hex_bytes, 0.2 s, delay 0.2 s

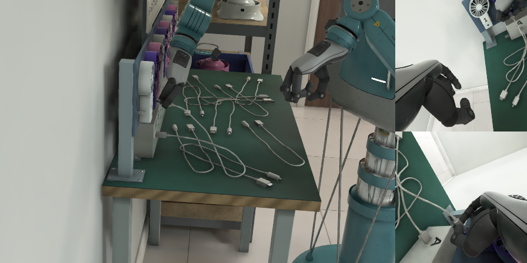R -53 475 1271, -39 92 0, -1 0 -100, 0, tips 19 37 106, 19 57 108, 6 45 62. L 244 394 1115, 0 100 0, 88 0 47, 13, tips 18 -27 106, 17 -67 107, 6 -43 75. Base. Camera 605, 2 39 92, 100 -6 0

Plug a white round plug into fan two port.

800800800800800800FFF8007E080D800819813800800800800800800800800800DC3800800800800800800800800800800800800
